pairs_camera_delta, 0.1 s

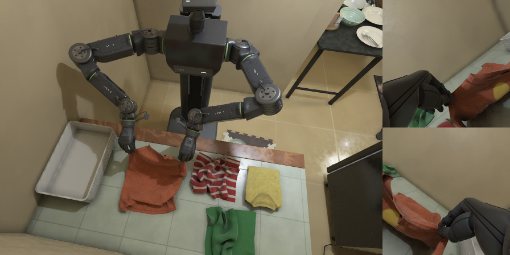R -266 105 959, 7 77 63, -13 63 -76, 0, tips 12 32 105, 19 42 106, 3 43 105, -10 38 102, -24 40 92. L -46 138 942, -24 72 66, 19 -63 76, 0, tips 12 -45 102, 18 -39 104, 2 -43 108, -11 -38 103, -24 -40 92. Base. Camera 1909, 2 -46 -89

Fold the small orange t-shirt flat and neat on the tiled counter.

R: position x=+4 y=-12 z=+35 rotation rx=+1.1 ry=-0.2 rz=-0.7 thumb thumb_x=+8 thumb_y=+41 thumb_z=-28 index index_x=-5 index_y=-27 index_z=-15 middle middle_x=+2 middle_y=-13 middle_z=-7 ring ring_x=+0 ring_y=+1 ring_z=+0 little little_x=+0 little_y=+0 little_z=+0 | L: position x=+5 y=-13 z=+36 rotation rx=+0.6 ry=+0.5 rz=+0.3 thumb thumb_x=+7 thumb_y=-33 thumb_z=-25 index index_x=-3 index_y=+21 index_z=-13 middle middle_x=+2 middle_y=+17 middle_z=-10 little little_x=+0 little_y=+0 little_z=+0 | base forward=+0 left=+0 turn_left=+0.0
